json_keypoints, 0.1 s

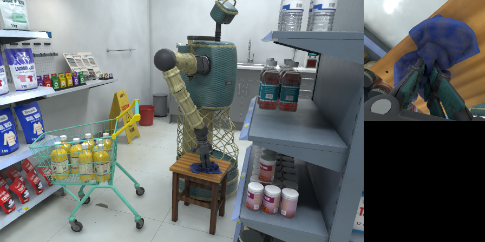R 423 -348 461, 6 16 -98, -93 37 0, 11. Base. Camera 1576 -1280 1195, -80 52 -29, 54 84 2
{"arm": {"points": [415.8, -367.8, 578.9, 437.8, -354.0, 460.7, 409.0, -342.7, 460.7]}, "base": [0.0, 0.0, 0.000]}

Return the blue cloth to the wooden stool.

{"arm": {"points": [415.9, -368.1, 577.5, 456.6, -361.6, 459.3, 390.4, -335.6, 459.4]}, "base": [0.1, 0.0, 0.000]}
